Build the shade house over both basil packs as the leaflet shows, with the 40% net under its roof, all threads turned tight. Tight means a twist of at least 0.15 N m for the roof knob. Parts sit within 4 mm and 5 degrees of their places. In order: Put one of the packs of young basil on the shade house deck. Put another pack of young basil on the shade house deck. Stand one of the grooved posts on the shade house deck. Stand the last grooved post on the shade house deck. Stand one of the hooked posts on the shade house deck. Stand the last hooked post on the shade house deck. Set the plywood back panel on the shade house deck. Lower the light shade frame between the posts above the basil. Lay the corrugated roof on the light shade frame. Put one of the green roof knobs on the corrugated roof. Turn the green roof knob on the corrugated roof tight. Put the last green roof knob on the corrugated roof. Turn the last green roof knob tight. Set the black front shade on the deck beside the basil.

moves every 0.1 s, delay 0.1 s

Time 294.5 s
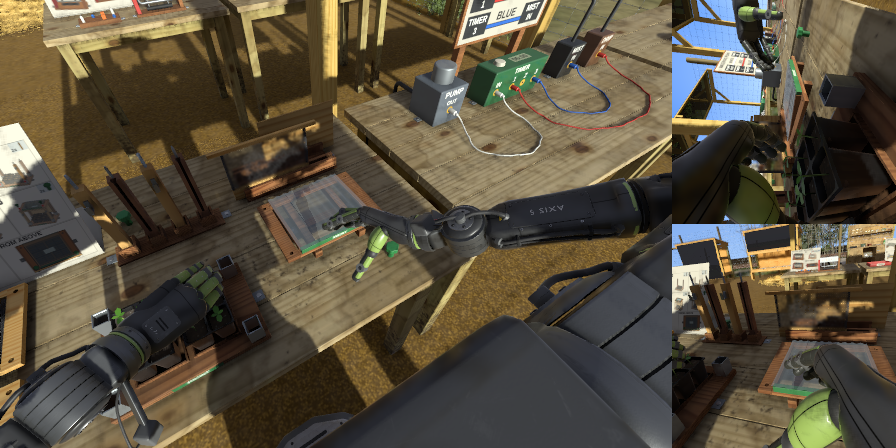C551 R502621335432570478455483588096t515488623i521606624m504606625r487607622l473601604e609557306 L433626311473569567419522445084t516504624i521406625m504405625r487406622l472405607e384597204 E469551

L500483499
L500488499t499497500
L500494499
hold
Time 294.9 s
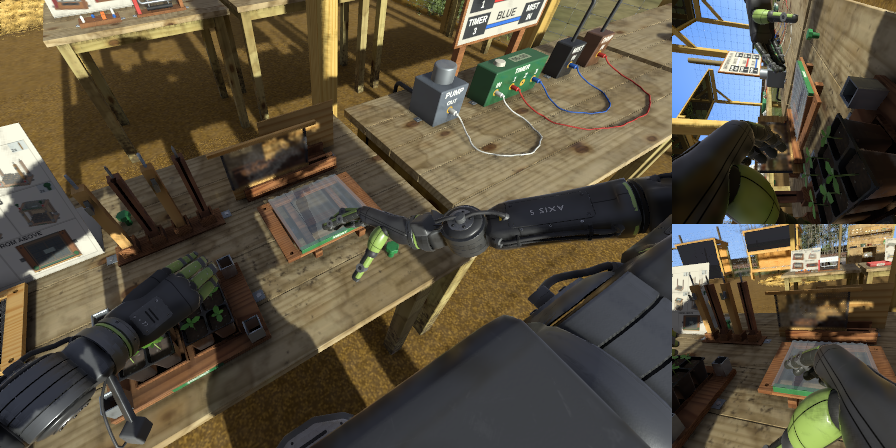C551 R502621335432570478455483588096t515488623i521606624m504606625r487607622l473601604e609557306 L433619311473569567419522445081t515501624i521406625m504405625r487406622l472405607e382594205 E469551

hold
hold
hold
R494499502500505501500t500505501i500492501m500494500r500494500l500494503 L495493498
R488499505500510502500t500511501i500484501m500488500r500488500l500489505 L489486498
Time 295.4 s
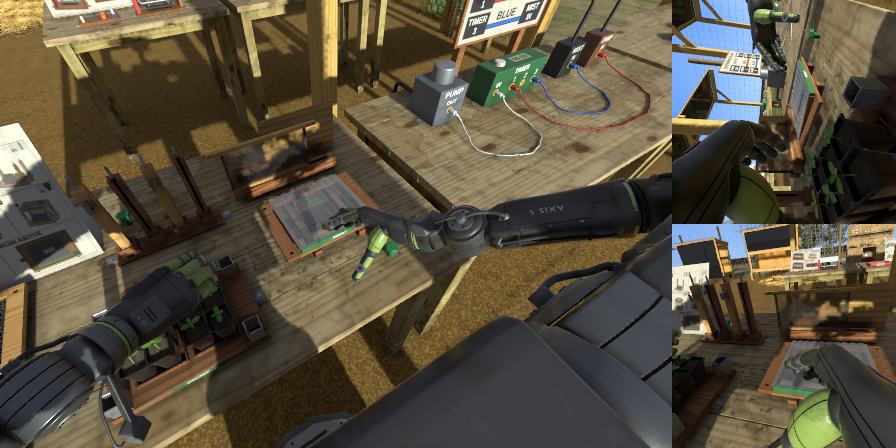C551 R502621335431569479456483588096t515488623i521605624m504606625r487607622l473601604e609557306 L433618311473569567419522445080t515501624i521406625m504405625r487406622l472405607e382594206 E469551

R479499509499513503500t500515501m500488500r500488500l500489504 L483480498
R472499513498516504500t500513500i500489500m500488500r500488500l500489502 L479477498
R466499515498517504500t500512500i500488500m500488500r500488500l500487501e478549509 L476474497
R463498516499517504500t500513500i500488500m500488500r500488500l500495500e470550511 L475474497
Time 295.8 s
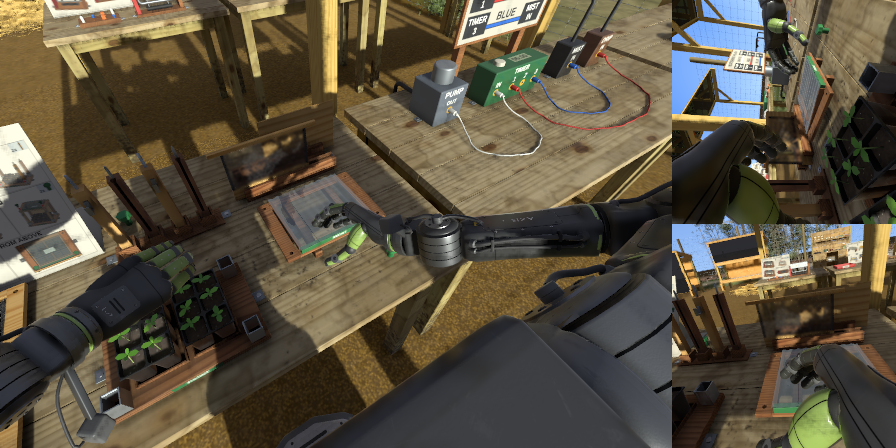C551 R491621341424565493477484596069t515505624i521587625m504590625r487590622l473585609e606571307 L426610310473569568419522446080t515501624i521406625m504405625r487406622l472405607e377586204 E469551

R461495516499517504500t500512500i500494500m500488500r500488500l500496500 L475474497
R461495516499518503500t500504500i500495500m500495500r500495500l500498500 L475474497
R461495517499518503500t500503500m500495500r500495500 L476473497500499500500
R461493516500518503500t500501500i500498500m500499500 L477473497
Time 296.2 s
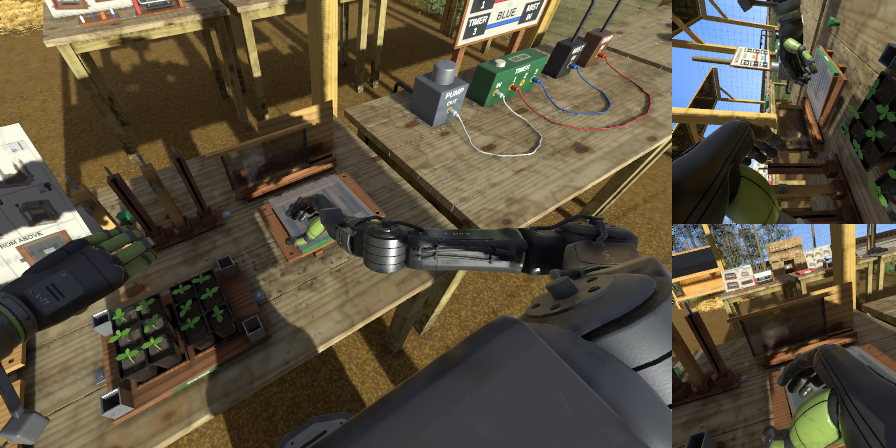C551 R475620349422561511503486599046t515516624i521577625m504578625r487578622l473579609e590593311 L415599309473569568419522445080t515501624i521406625m504405625r487406622l472405607e373574199 E469551

R463492515500518503500t500510498i500495499m500496499r500498500e441536504 L477473497
R465492514499518503500t500503500i500498500m500499500e440528503 L477473497
R466492513499518503500t500499500i500501500e439522500 L477472496
R467492512499518503500 L478473496
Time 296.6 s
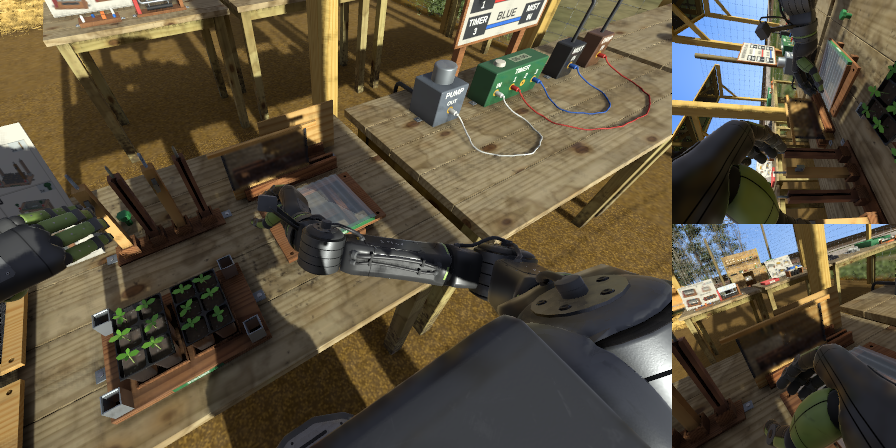C551 R459617357425558531529488595038t515521624i521573625m504575625r487576622l473578610e565609313 L405587308473569568419522445080t515501624i521406625m504405625r487406622l472405607e372565195 E469551

R469491510499518503500 L479473497
R471491508499518502500 L479472497
R472491507498518502500 L479471496
R472490507498517502500e443493496 L480471496
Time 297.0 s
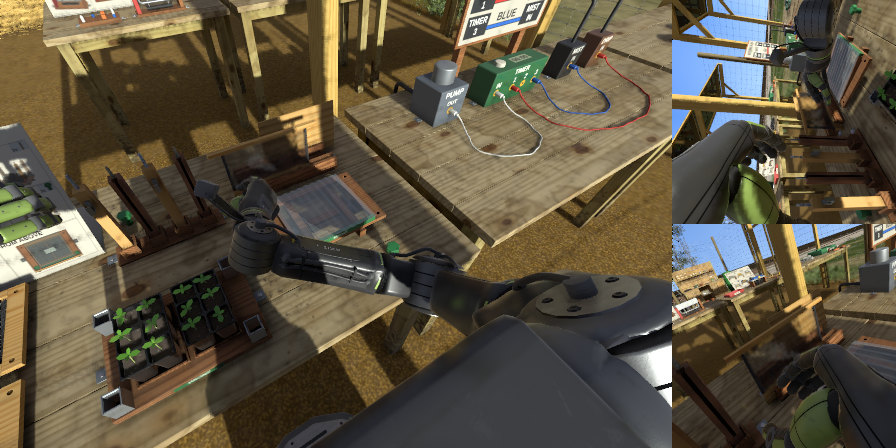C551 R446614362433556549554491584042t515518624i521575625m504575625r487576622l473578610e539614311 L395576307473569568419522445080t515501624i521406625m504405625r487406622l472405607e372560191 E469551

R472489506498518502500e443487495 L480471497
R472490505498518502500e444482494 L480472497
R470491505498517503500e446474497 L480474497
R470490505498516502500e448465501 L481475496
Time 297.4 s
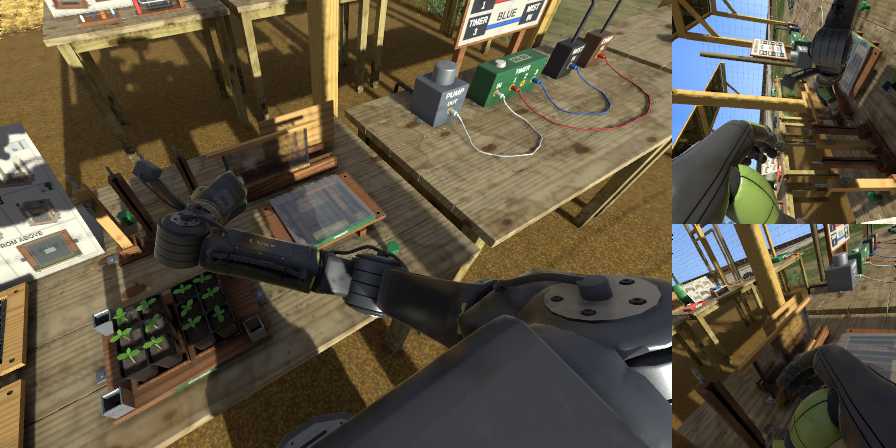C551 R433611365447557563574496567042t515518624i521575625m504575625r487576622l473578610e515609308 L386564306473569568419522445080t515501624i521406625m504405625r487406622l472405607e372557191 E469551

R477491504498514501500e457465501 L486480497
R484493503499511501500e468470499 L491486498
R493496501499506501500 L496492499
hold
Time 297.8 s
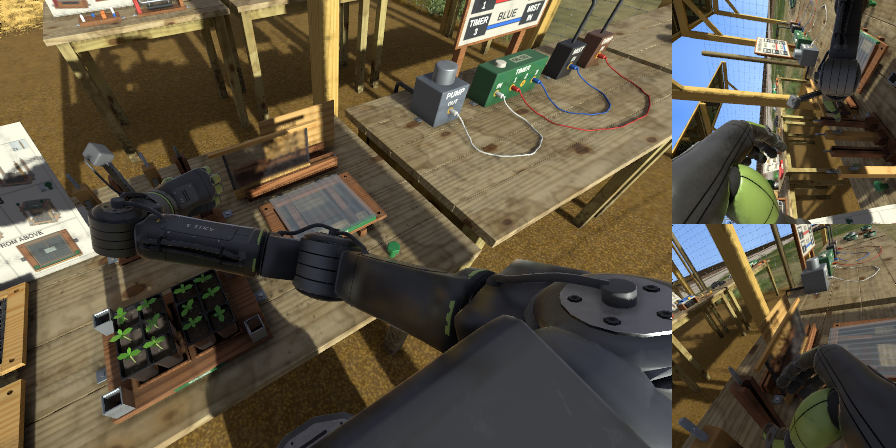C551 R424608367458557571586499551042t515518624i521575625m504575625r487576622l473578610e497595308 L380556304473569568419522445080t515501624i521406625m504405625r487406622l472405607e372556192 E469551

hold
hold
hold
hold
R502499500 L502499500
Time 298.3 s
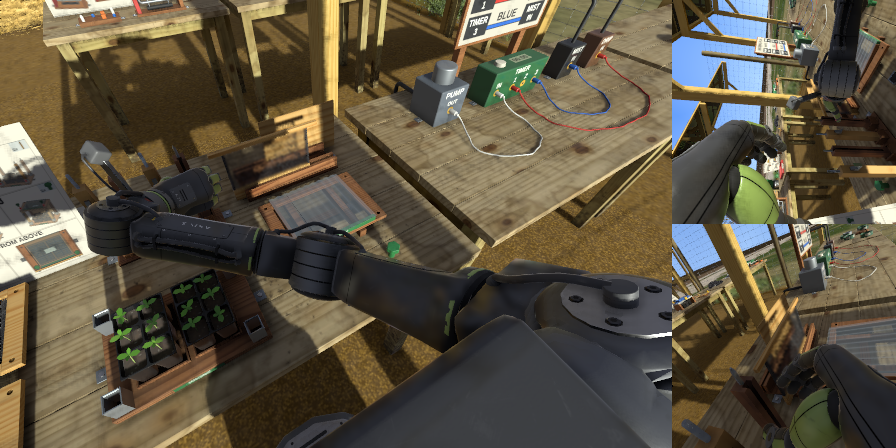C551 R424608367458557571586499551042t515518624i521575625m504575625r487576622l473578610e495594308 L380556304473569568419522445080t515501624i521406625m504405625r487406622l472405607e372556192 E469551

L503499501
hold
R502500500
hold
hold
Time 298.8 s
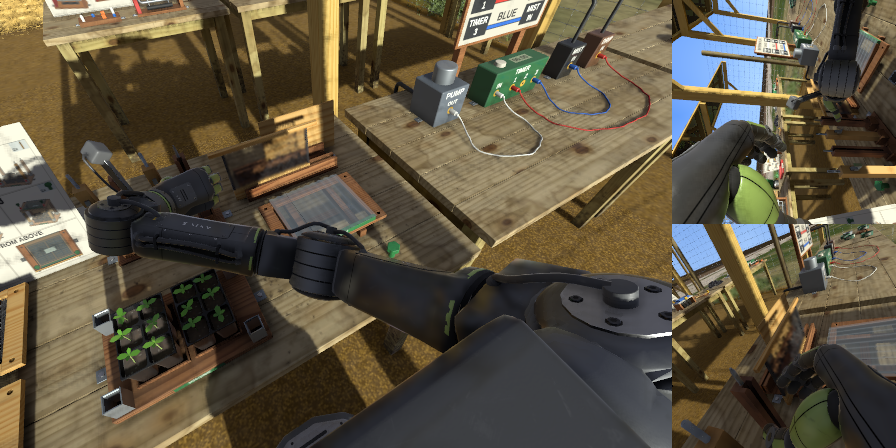C551 R424608367458557571586499551042t515518624i521575625m504575625r487576622l473578610e496594308 L380557305473569567419522445080t515501624i521406625m504405625r487406622l472405607e372556193 E469551

R500504506e498494503
R498510512e496490506
R496511514e494487505
R494510513e491486502
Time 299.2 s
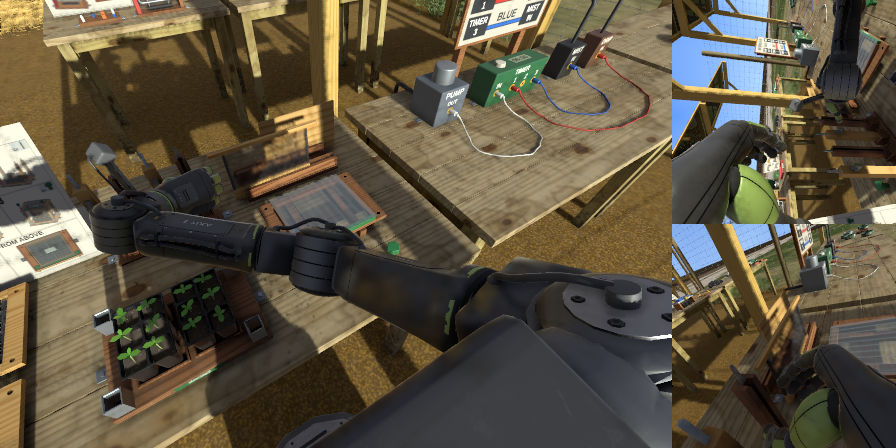C551 R423611370459557571586499551042t515518624i521575625m504575625r487576622l473578610e495593309 L380556305473569568419522445080t515501624i521406625m504405625r487406622l472405607e372556193 E469551

R493508512e489484500
R495507510e490486499
R498503505e493491499
R501500501
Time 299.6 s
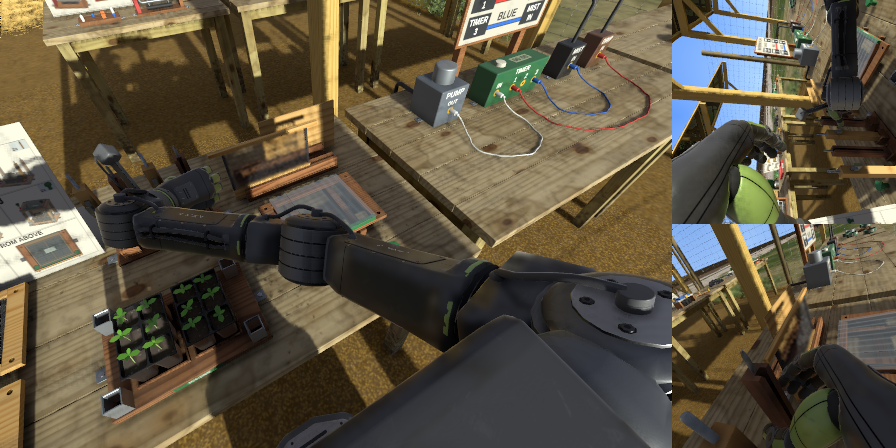C551 R420615375458557571586499551042t515518624i521575625m504575625r487576622l473578610e491587310 L380556305473569568419522445080t515501624i521406625m504405625r487406622l472405607e372556192 E469551

hold
hold
hold
Rt500505500i500495500m500494500r500494500l500496500
Rt500511500i500489500m500488500r500488500l500490500
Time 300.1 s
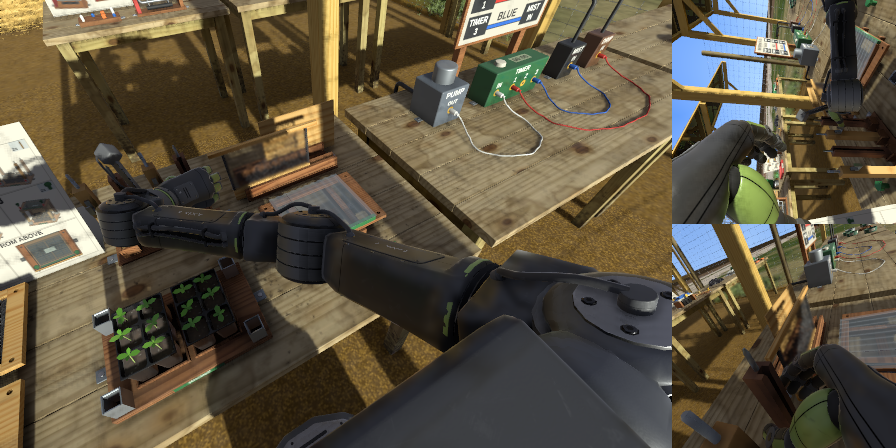C551 R420615376458557571586499551042t515518624i521575625m504575625r487576622l473578610e491586310 L380556305473569568419522445080t515501624i521406625m504405625r487406622l472405607e372556193 E469551

Rt500511500i500488500m500488500r500488500l500490500
Rt500510500i500488500m500488500r500488500l500489500
Rt500509500i500495500m500494500r500494500l500495500
Rt500501499i500499499m500499499r500495500l500493500
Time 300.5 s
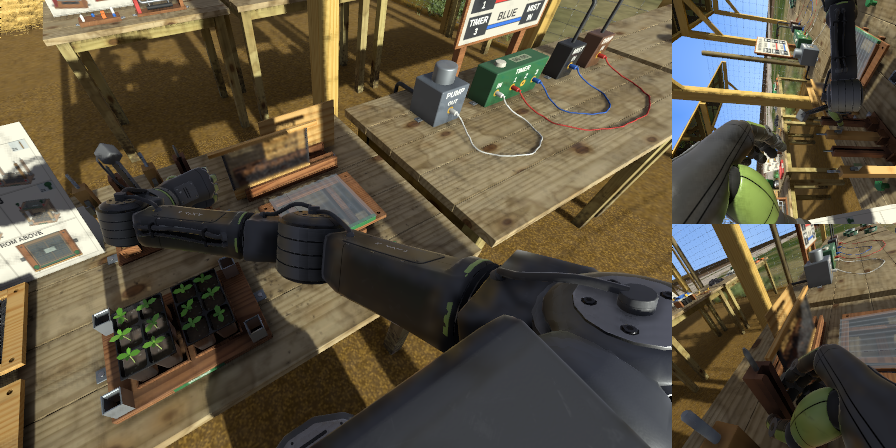C551 R420615376458557571586499551019t515528624i521563626m504563626r487562622l472567610e491586310 L380556305473569568419522445080t515501624i521406625m504405625r487406622l472405607e372556193 E469551

Rt500507497i500497498m500499498
Rt501513496i499494498m500497498
Rt501515496i499493498m500496498
Ri500492498m500495498r500498499l500499500
